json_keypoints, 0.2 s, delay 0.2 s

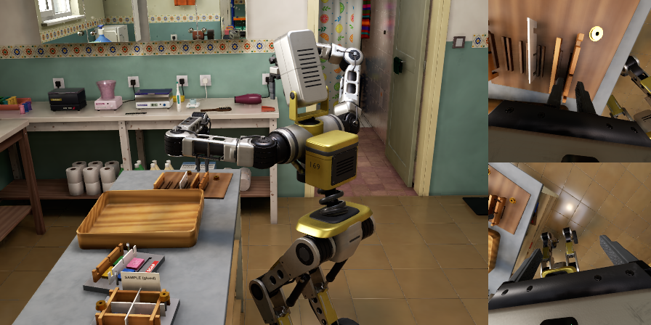R 356 -191 363, 0 0 -100, 0 -100 0, 110. L 466 171 95, -1 1 -100, -75 -66 0, 24. Base. Camera -1089 1286 831, 71 -61 -35, -66 -75 -3
{"right": {"points": [356.0, -190.5, 483.4, 356.1, -125.5, 363.4, 356.1, -255.5, 363.4]}, "left": {"points": [467.3, 170.1, 215.5, 449.6, 156.2, 95.5, 482.8, 185.6, 95.4]}, "base": [0.0, 0.0, 0.000]}

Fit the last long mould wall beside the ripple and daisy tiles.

{"right": {"points": [355.9, -190.0, 483.6, 355.9, -125.0, 363.6, 355.9, -255.0, 363.6]}, "left": {"points": [468.1, 169.4, 209.2, 451.3, 154.5, 89.2, 484.6, 183.8, 89.1]}}
